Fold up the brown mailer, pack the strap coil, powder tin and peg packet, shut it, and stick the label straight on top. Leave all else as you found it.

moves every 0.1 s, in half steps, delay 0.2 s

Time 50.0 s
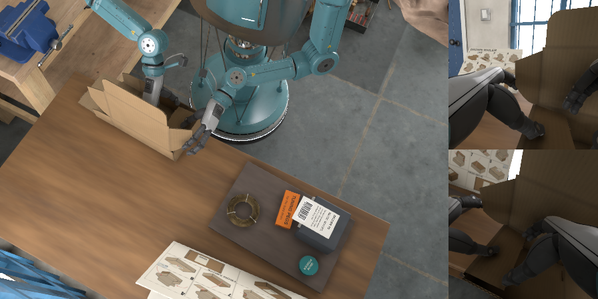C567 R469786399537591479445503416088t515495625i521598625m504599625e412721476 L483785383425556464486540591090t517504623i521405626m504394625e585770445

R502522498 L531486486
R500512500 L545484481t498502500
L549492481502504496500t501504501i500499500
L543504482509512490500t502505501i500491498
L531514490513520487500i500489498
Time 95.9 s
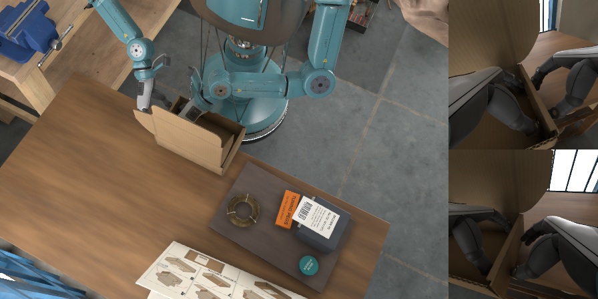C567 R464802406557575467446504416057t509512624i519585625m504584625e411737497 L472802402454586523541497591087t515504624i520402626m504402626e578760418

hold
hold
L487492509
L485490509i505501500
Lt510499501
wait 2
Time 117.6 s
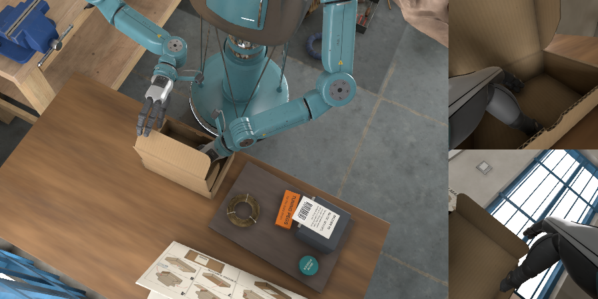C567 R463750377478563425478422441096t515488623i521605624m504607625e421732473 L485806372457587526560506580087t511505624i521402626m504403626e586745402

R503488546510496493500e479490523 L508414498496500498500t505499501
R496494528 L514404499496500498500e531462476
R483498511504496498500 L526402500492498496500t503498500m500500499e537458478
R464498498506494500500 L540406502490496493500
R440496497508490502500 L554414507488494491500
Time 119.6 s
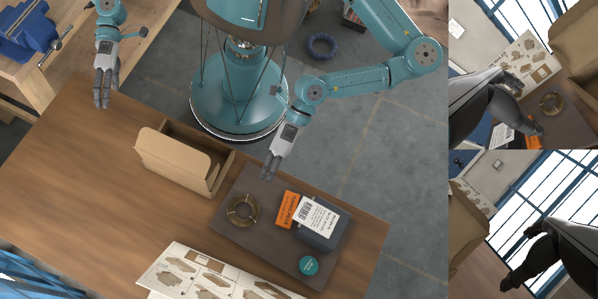C567 R435743393494578438492438422096t515488623i521606624m504607625e399711502 L542763354484596479535526590088t515504624i521402626m504402625e629717406

hold
hold
hold
R502500500
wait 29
B500501499
B498507494
B496517484
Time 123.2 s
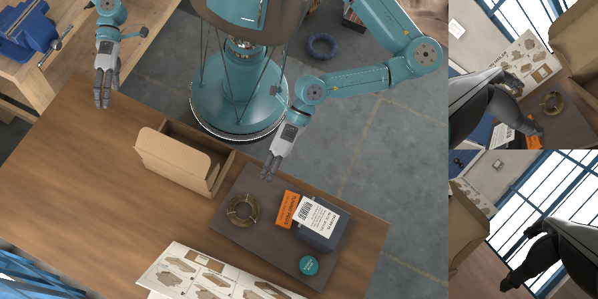C567 R435744393494579438492438422096t515488623i521606624m504607625e399711502 L542763354484596479535526590088t515504624i521402626m504402625e629717406

B494528473
R504498500502500502500 B493539464
R502500500 B491548455
B490554448
B489559444
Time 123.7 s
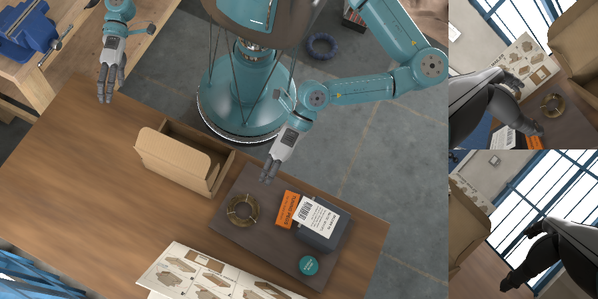C567 R439743399488579440485438423096t515488623i521606624m504607625e417710512 L541763350482596480544526586088t515504624i521402626m504402625e634717391

B489561443
R500500498 B490561443
B490559444
B491554448
B492547455
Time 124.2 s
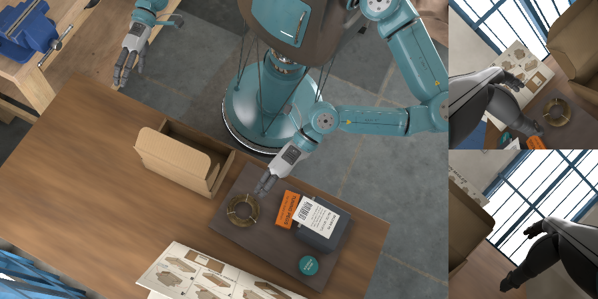C567 R450743410475579444468439428096t515488623i521606624m504607625e454710526 L539763340478596485562526575088t515504624i521402626m504402625e639717359

B493538464
B494528473
B496517484
B499506494
hold
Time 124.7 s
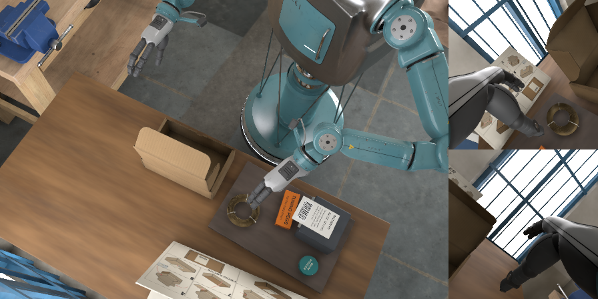C567 R459743416467579448458439433096t515488623i521606624m504607625e476710530 L537764334476596488572526565088t515504624i521402626m504402625e638717341

hold
hold
hold
hold
hold
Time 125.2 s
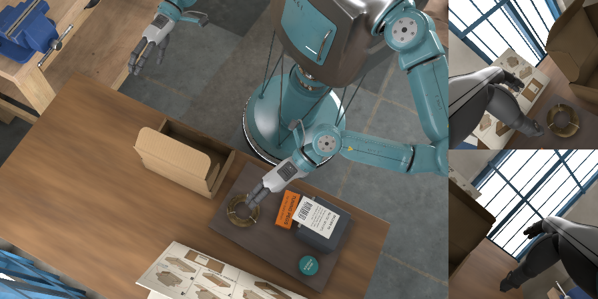C567 R458743416467579448458439433096t515488623i521606624m504607625e475710530 L536763334476596488572526564088t515504624i521402626m504402625e638717341

hold
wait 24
Rt500506501i500496501m500498500 L496516502502500496500t500498500i500501500m500502500
Rt500512501i500488501m500492500 L492534506505500490500t500492500i500506500m500508500
Rt500516501i500484501m500488500 L487556509507502484500t500488500i500511500m500513500
Rt500513500i500487500m500488500 L485570511509502479500t500488500i500511500m500512500
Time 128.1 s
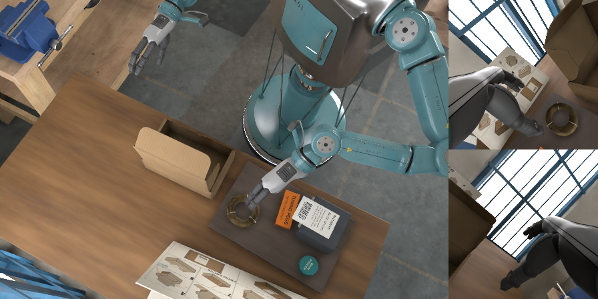C567 R459743416467579448458439433092t515494624i521600625m504604625e476710530 L536767334479597490573522565082t515501624i521404626m504405625e636719341

Rt500513500i500488500m500488500 L483578513511502477500t500488500i500510500m500512500
Rt500507500i500494500m500488500 L483574513509502479500t500490500i500511500m500505500
Rt500504500i500499500m500498500 L487558511507502484500t500497500i500504500m500505500
Rt500509500i500496500m500500499 L492538508505500490500t500498500i500505500m500504500
Rt500501500i500498500m500498500 L496518502502500494500m500501500
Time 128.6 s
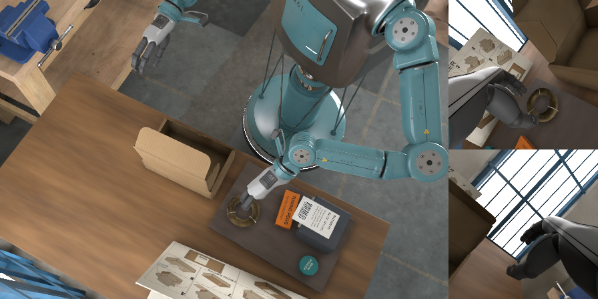C567 R458744416467579448458439433059t515511624i521584625m504586625e476710530 L532786338498600499576503564050t515485624i521421626m504420625e624728342

Rm500495500 L500506500t501490499i500508499m500502500
Rt500497500m500495500 Lt500500499i500501500m501500500
Rm500497500 Lt500494499i500504499m500504499
L500502500t499503500i500497500m500501500
L502518500t500502501
L504536498
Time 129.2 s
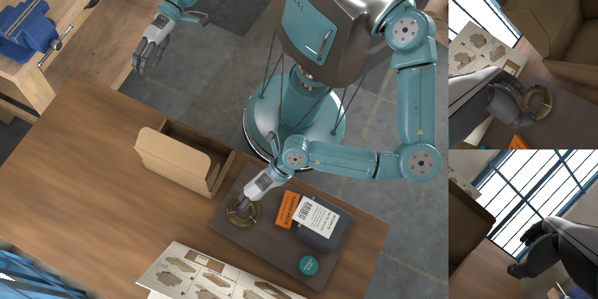C567 R458743416467579448458439433054t515512624i521582625m504582625e476710530 L532788338500600500576500564040t515480624i521427625m504424625e623729343

L506552498e500514506
L504558498e498516508
L502550500
L500538500
L500520500
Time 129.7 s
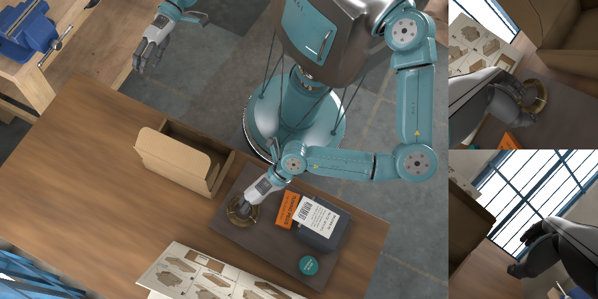C567 R458744416467579448458439433054t515512624i521582625m504582625e476710530 L533800338500600500576500564044t515483625i521423625m504424625e622734345

hold
L500500500
hold
Lt500496500i500503500m500502500
Lt500491500i500508500m500508500
Lt500487500i500512500m500511500
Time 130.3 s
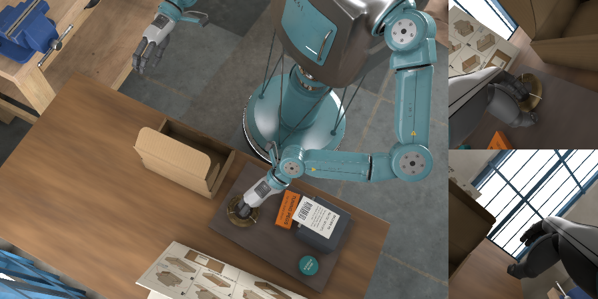C567 R458744416467579448458439433054t515512624i521582625m504582625e476710530 L533804338500600500576500564043t515482625i521424625m504424625e622735345

Lt500488500i500512500m500512500
Lt500499500i500501500m500501500
Lt500495498i500502499m500501499
Lt501490497i500505498m500502499
Lt501487496i500508498m500504499
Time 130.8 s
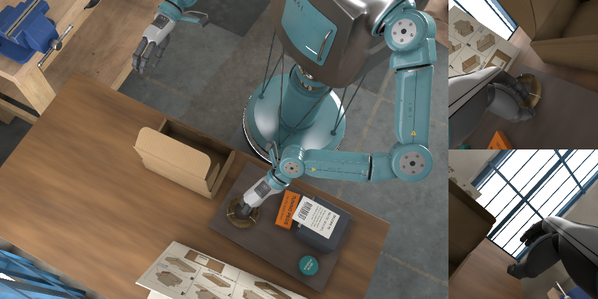C567 R458744416467579448458439433054t515512624i521582625m504582625e476710530 L533804338500600500576500564023t515472624i521434625m504434625e622735345

Lt501489497
Lt501491498m500504499
Lt500492498
hold
Li500506499
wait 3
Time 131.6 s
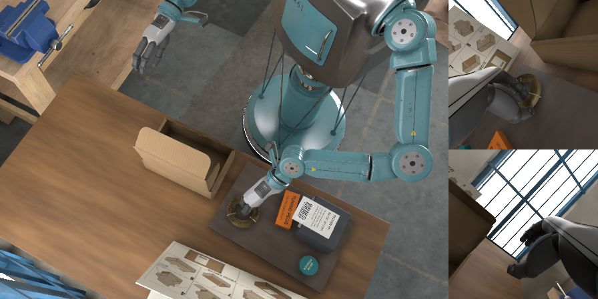C567 R458743416467579448458439433054t515512624i521582625m504582625e476710530 L533804338500600500576500564019t515470624i521436625m504435625e622735345

L498500502
hold
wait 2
L500482500
L500464500
L500452498
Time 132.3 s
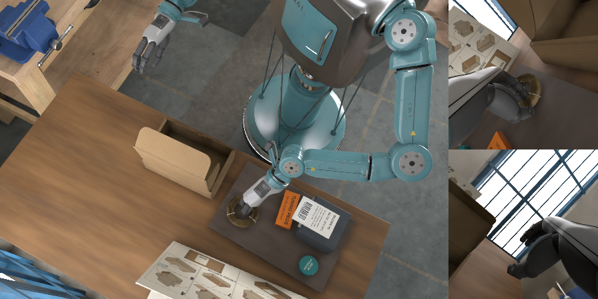C567 R458744416467579448458439433054t515512624i521582625m504582625e476711530 L533803338500600500576500564019t515470624i521436625m504435625e622734345

L500448500
L502458508t501490497i499507497
L503474520500502500500t501488497i499508497m500504498
L500478540500506498500t501487496i500509497m500505498
L495476560502508498500
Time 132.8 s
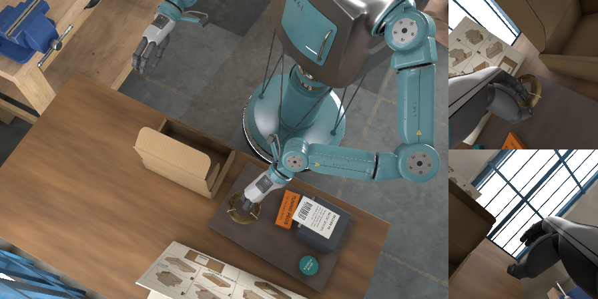C567 R458743416467579448458439433054t515512624i521582625m504582625e476710530 L533792339500600500577500564019t515470624i521436625m504435625e624730343

L483474579502512498500t501486496e474506502
L475476589500514498500e458512506
L461478590500516498500
L449482583500516498500
L440490569500514498500
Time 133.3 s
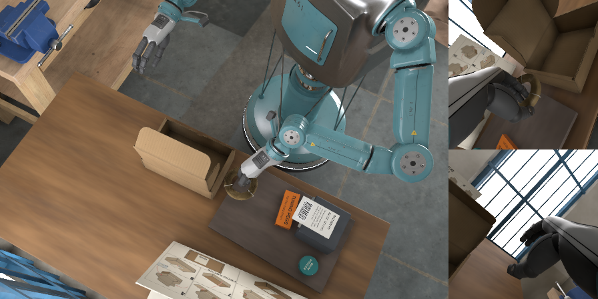C567 R458743416467579448458439433054t515512624i521582625m504582625e476710530 L529785358502600500583498556018t515469624i521436625m504435625e615733345

L433498552500512500500
L432510532500510502500
L433520514500508502500
L440532499500506502500e457506520
L445542489500504504500e465506518
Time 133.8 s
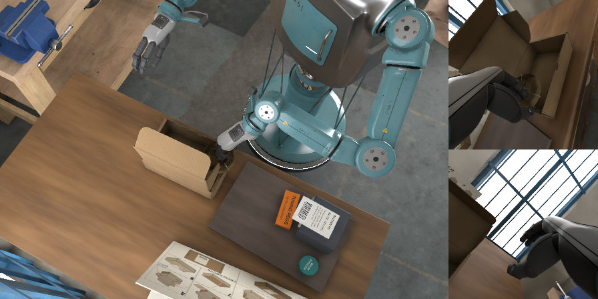C567 R458744416467579448458439433054t515512624i521582625m504582625e476710530 L512785372502600500589498546018t515469624i521436625m504435625e597739351

L455552479e477512519
L467562478500500504500e485516519
L483558483
L494550492
L500540498
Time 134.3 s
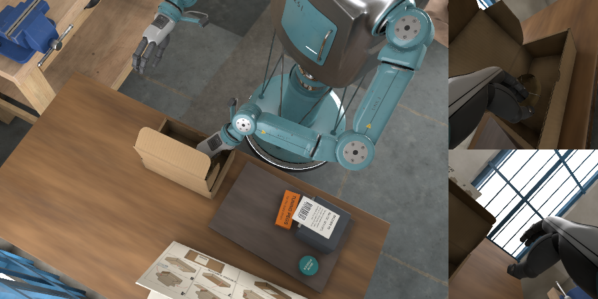C567 R458744416467579448458439433054t515512624i521582625m504582625e476710530 L499799369501600500590500544018t515469624i521436625m504435625e590742356

L502532500
L500518500
hold
hold
hold
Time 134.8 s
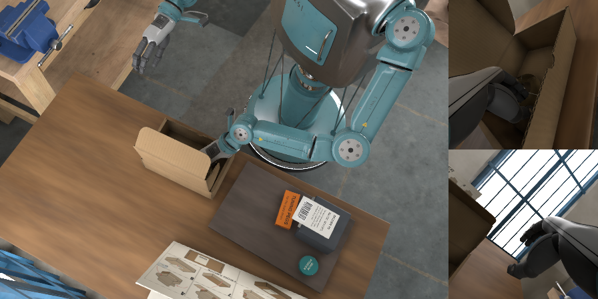C567 R458743416467579448458439433054t515512624i521582625m504582625e476710530 L499807368500600500590500544018t515469624i521436625m504436625e590744358

Lt501493498i500505499m500503499
Lt501500500i500501500m500501500
Lt500501500i500499500m500499500
Lt500501500i500498500m500498500
Lt500501500i500498500m500497500
Lt500502500i500497500m500497500
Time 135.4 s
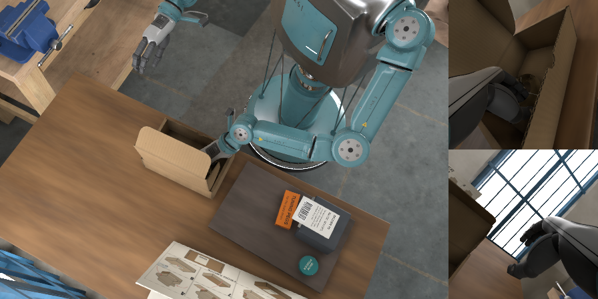C567 R458744416467579448458439433054t515512624i521582625m504582625e476710530 L499807368500600500590500544023t516472624i521434625m504434625e590744358

Lt499509500i500492500m500492500
Lt499514500i500486500m500487500
Lt500518500i500483500m500483500
Lt500519500i500482500m500482500
Lt500515500i500486500m500486500
hold
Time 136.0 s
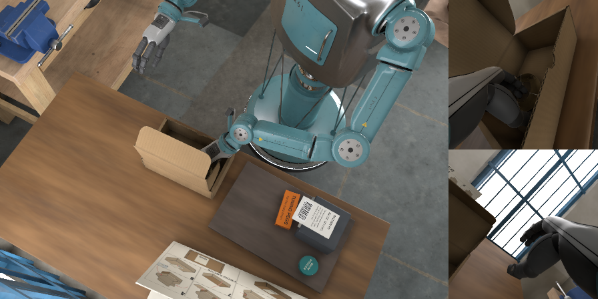C567 R458744416467579448458439433054t515512624i521582625m504582625e476710530 L499807368500600500590500544056t515488624i521417625m504417625e590744358

Lt500504500
hold
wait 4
L500492500
L500474500
L504454500
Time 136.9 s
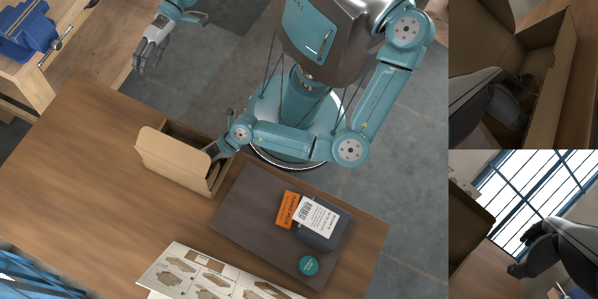C567 R458744416467579448458439433054t515512624i521582625m504582625e476710530 L499807368500600500590500544079t515500624i521406625m504406625e590744358

L508440500500502500500
L516432503500504500500
L532432504500504498500e522472469
L550436505500506498500e536470464
L564442500500510500500e552470463
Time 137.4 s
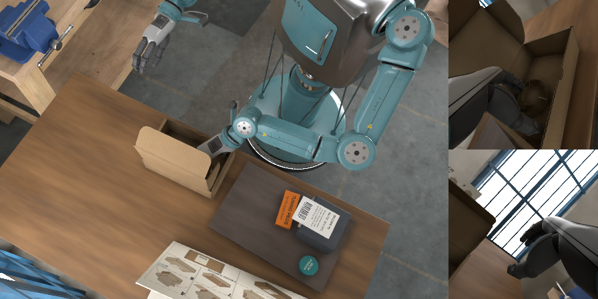C567 R458744416467579448458439433054t515512624i521582625m504582625e476710530 L502792369500600500590500543079t515500624i521406625m504406625e594739352

L573454490500512500500e566470464
L575466478500512498500e574466464
L574476462502512498500
L571484446502512498500
L566492432502512498500
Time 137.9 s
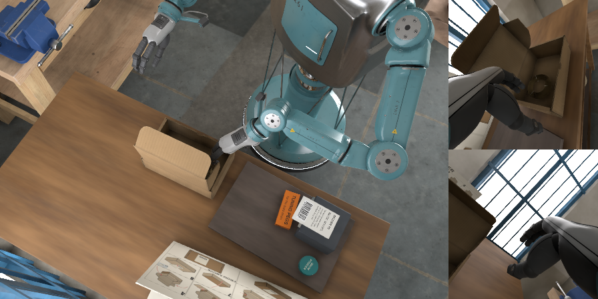C567 R458744416467579448458439433054t515512624i521582625m504582625e476711530 L520779366500600499594500534079t515500624i521406625m504406625e612730343

L559496419502512498500
L551500411502510498500
L547500409500508500500
L543500408500508500500
L542502406500508500500
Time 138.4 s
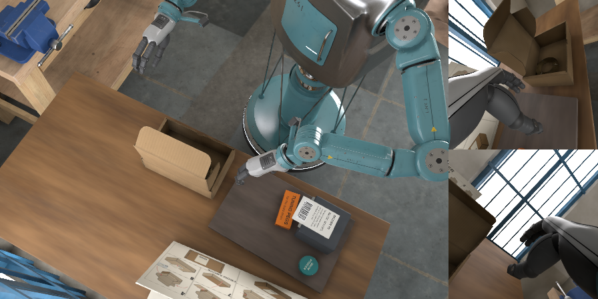C567 R458743416467579448458439433054t515512624i521582625m504582625e476711530 L536778346501600501597499524079t515500624i521406625m504406625e633718340

L542504406500506500500
L544504406500506500500
L545506408498506500500
L549508411498506500500
L551514415
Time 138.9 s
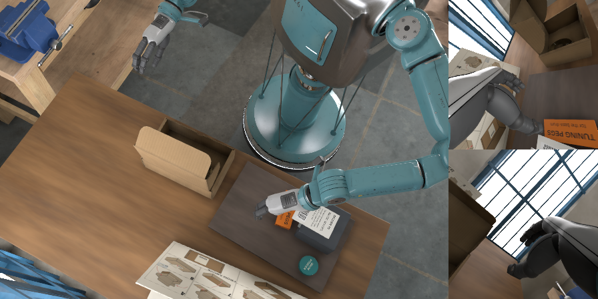C567 R458743416467579448458439433054t515512624i521582625m504582625e476710530 L548778320501600501598499518079t515500624i521406625m504406625e640712340

L555518417498504500500
L557526423498506500500
L556530433
L547532451e492508500
L534526468500502500500
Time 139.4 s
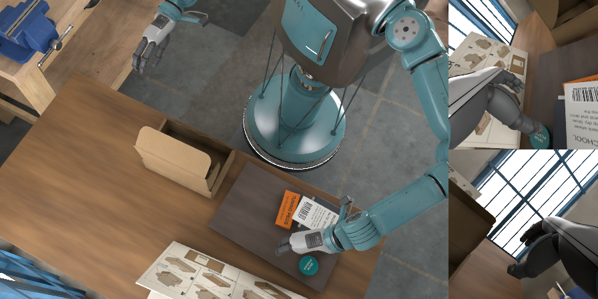C567 R458743416467579448458439433054t515512624i521582625m504582625e476710530 L563783298500600500599500514079t515500624i521406625m504406625e640713341

L519516481
L508510492
hold
hold
hold
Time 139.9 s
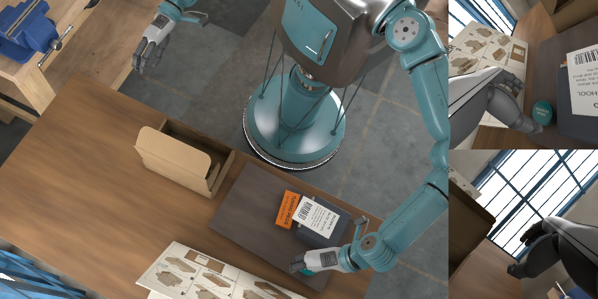C567 R458744416467579448458439433054t515512624i521582625m504582625e476710530 L570788292500600500599500513079t515500624i521406625m504406625e639715341

L504518500
L506538502
L506552502
L506558500
L502552500
L500538500
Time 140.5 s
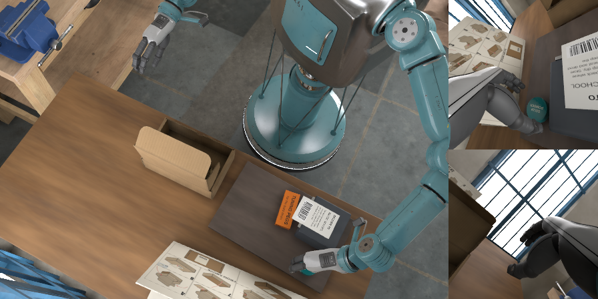C567 R458744416467579448458439433054t515512624i521582625m504582625e476710530 L571797292500600500599500513079t515500624i521406625m504406625e636720341

L500520500
hold
hold
L500500500t500497500i500503500m500503500
Lt500492500i500508500m500509500
Lt500488500i500512500m500512500
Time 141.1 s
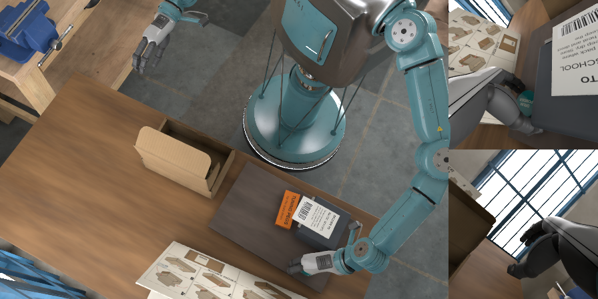C567 R458743416467579448458439433054t515512624i521582625m504582625e476710530 L571804292500600500599500513079t515500624i521406625m504406625e634723342

Lt500488500i500512500m500512500
Lt500489500i500512500m500512500
Lt500490500i500505500m500505500
Lt500503500i499500500m500505500
Lt501498500i499503500m500501500
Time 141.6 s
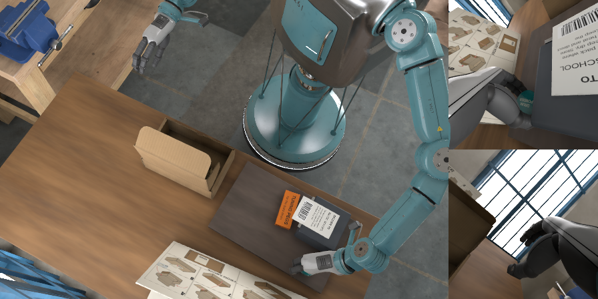C567 R458743416467579448458439433054t515512624i521582625m504582625e476710530 L571804292500600500599500513049t515486625i521422626m504423625e634723342

Lt501492499i500508499m500503499
Lt501484498i500510499m500503499
Lt501484498m500504499
Lt501483497i499512498m500506499
hold
hold
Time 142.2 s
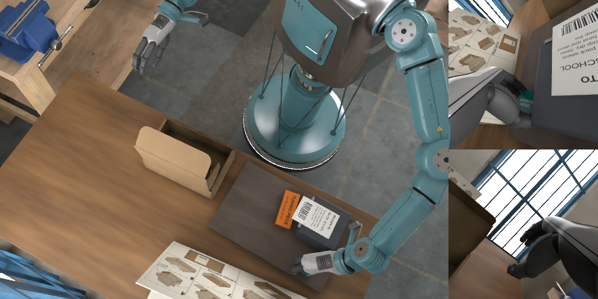C567 R458743416467579448458439433054t515512624i521582625m504582625e476710530 L571804292500600500599500513047t515485624i521423626m504424625e634723342

L500482500
L500462500
L500444500
L498440504
L491446512
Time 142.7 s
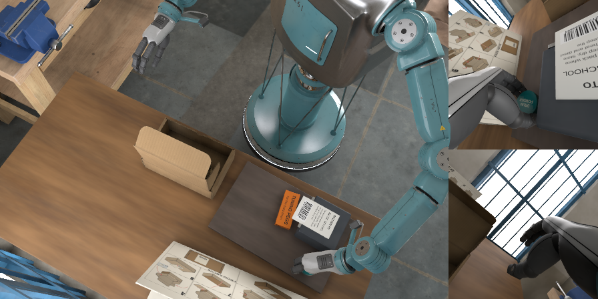C567 R458743416467579448458439433054t515512624i521582625m504582625e476710530 L571798292500600500599500513047t515485624i521423626m504424625e637719341

L481454521500498502500
L470460538
L459462554500498500500
L450468569500496500500
L447472579500494500500
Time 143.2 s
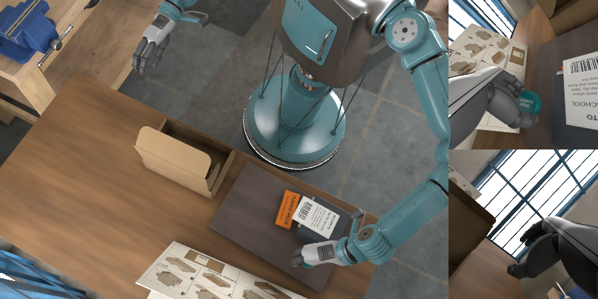C567 R458744416467579448458439433054t515512624i521582625m504582625e476710530 L566785299500600500599500514047t515485624i521423626m504424625e643712341

L447476587500494500500t500483498i500512498
L447480589502492502500e492494496
L447486591502492502500
L449488589502492500500
L449492591502490500500
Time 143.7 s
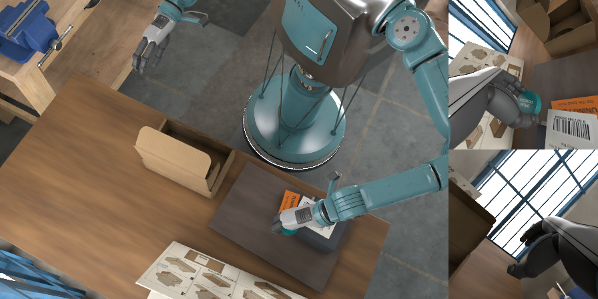C567 R459744416467579448458439433054t515512624i521582625m504582625e476711530 L551778321500600499598501519047t515486624i521423625m504424625e642710340

L447496591500490500500
L447498589500490500500
L445500587502488500500
L441504587502486500500
L437506584500486502500e415550511
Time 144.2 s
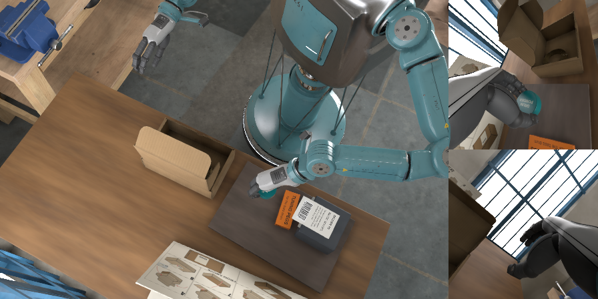C567 R458744416467579448458439433054t515512624i521582625m504582625e476710530 L537777345500600500596500528047t515486624i521423625m504424625e630720340

L431510578500486502500
L426514572500484500500
L420520563500484500500
L415522555500484500500
L411526547500484500500e399528548
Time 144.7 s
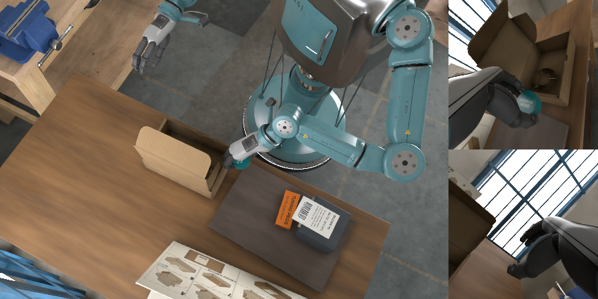C567 R458743416467579448458439433054t515512624i521582625m504582625e476710530 L518780366500600500591500541047t515486624i521423625m504424625e605734346

L408528539500486500500
L406532529500486500500
L405536520500486502500
L403538512500486502500
L407542507500488502500
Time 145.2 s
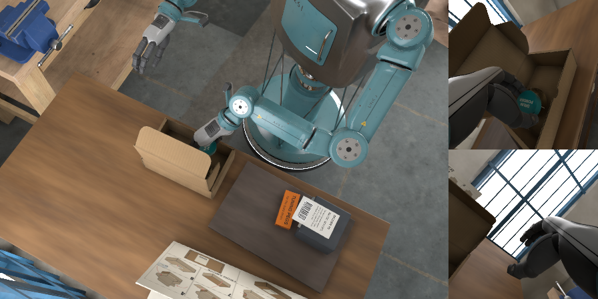C567 R458744416467579448458439433054t515512624i521582625m504582625e476710530 L494788377500600500584499554047t515486624i521423625m504424625e579739361

L420544501500490502500
L436544498500492502500
L462542496
L486540497
L498538496
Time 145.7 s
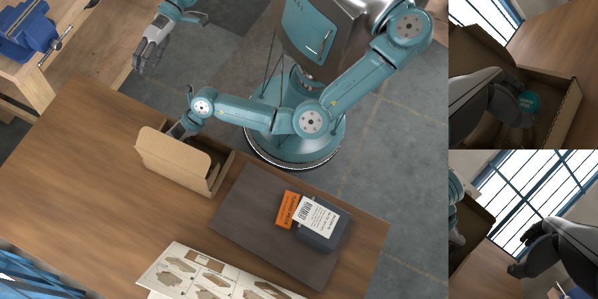C567 R458743416467579448458439433054t515512624i521582625m504582625e476710530 L472799378500600500579499562047t515486624i521423625m504424625e562738379

L500532498
L500520498
hold
hold
hold
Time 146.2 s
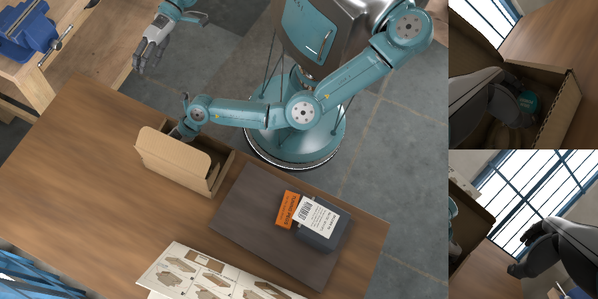C567 R458744416467579448458439433054t515512624i521582625m504582625e476710530 L472807378500600500579500562047t515486624i521423625m504424625e562740382

Lt500491499i499506499m501503499
Lt499500500i500501500m500501500
Lt500501500i500499500m500499500
Lt500501500i500498500m500498500
Lt500501500i500497500m500497500
Lt500502500i500497500m500497500
Lt501505500i500495500m500494500
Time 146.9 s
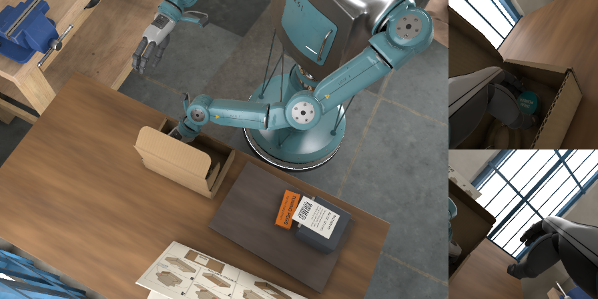C567 R458744416467579448458439433054t515512624i521582625m504582625e476710530 L472807378500600500579500562052t514488624i521421626m504422625e562740382

Lt501503500
hold
Lt500499500
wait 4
L500492500
L500474500
